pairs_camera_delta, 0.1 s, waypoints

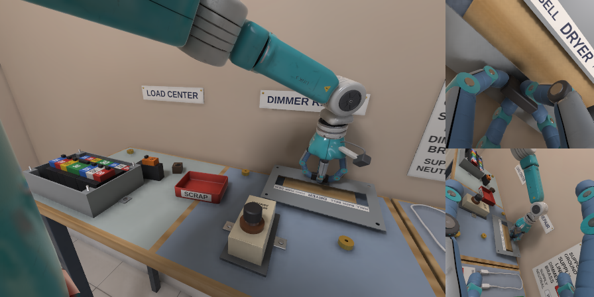R 400 5 -52, -64 -22 73, 76 -28 58, 126, tips 0 -73 123, 72 0 123, 0 72 123, -72 0 123. L 255 72 508, 8 84 53, -43 51 -74, 5, tips 0 10 123, 23 0 123, 0 -9 123, -23 0 123. Base. Head 48 22. Camera 1152, 0 -93 -37

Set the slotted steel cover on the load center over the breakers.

R: position x=+0 y=+0 z=+0 rotation rx=+0.1 ry=+0.0 rz=-0.1 | L: position x=-10 y=-52 z=-20 rotation rx=+0.0 ry=+0.3 rz=+0.0 grip=-5 thumb thumb_x=+0 thumb_y=-29 thumb_z=-23 index index_x=-41 index_y=+0 index_z=-31 middle middle_x=+0 middle_y=+36 middle_z=-34 ring ring_x=+40 ring_y=+0 ring_z=-30 | base forward=+0 left=+0 turn_left=+0.0 | head pan=-0.2 tilt=+0.0
